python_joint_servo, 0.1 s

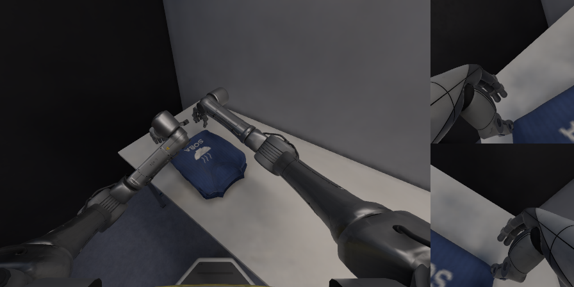R joints 63 6 -40 57 44 -59 4, 803 85 115, 4 4 -100, 72 69 6, 44, tips 14 20 134, 24 80 135, 6 81 135, -12 82 131. L joints 33 24 -32 107 -3 -113 76, 645 249 115, 4 4 -100, -72 -69 -6, 44, tips 14 -20 134, 25 -81 135, 6 -81 135, -11 -82 131. Torso joints 746. Base. Head 0 46. Camera 137 1 645, 69 0 -72, 0 -100 0
right.servo_j([1.105, 0.109, -0.703, 0.991, 0.763, -1.035, 0.061])
right.gripper.move(0.044)
right.move_thumb(0.014, 0.020, 0.134)
right.move_index(0.024, 0.080, 0.135)
right.move_middle(0.006, 0.081, 0.135)
right.move_ring(-0.012, 0.082, 0.131)
left.servo_j([0.568, 0.419, -0.560, 1.860, -0.045, -1.968, 1.326])
left.gripper.move(0.044)
left.move_thumb(0.014, -0.020, 0.134)
left.move_index(0.025, -0.081, 0.135)
left.move_middle(0.006, -0.081, 0.135)
left.move_ring(-0.011, -0.082, 0.131)
torso.move(0.746)
base.move(0.000, 0.000, 0.000)
head.move(0.002, 0.804)

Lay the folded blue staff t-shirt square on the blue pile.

right.servo_j([1.091, 0.122, -0.694, 1.037, 0.749, -1.032, 0.074])
right.move_index(0.024, 0.081, 0.135)
right.move_ring(-0.012, 0.081, 0.131)
left.servo_j([0.578, 0.422, -0.568, 1.869, -0.061, -1.979, 1.324])
left.move_index(0.025, -0.082, 0.135)
left.move_middle(0.007, -0.081, 0.135)
head.move(0.003, 0.804)
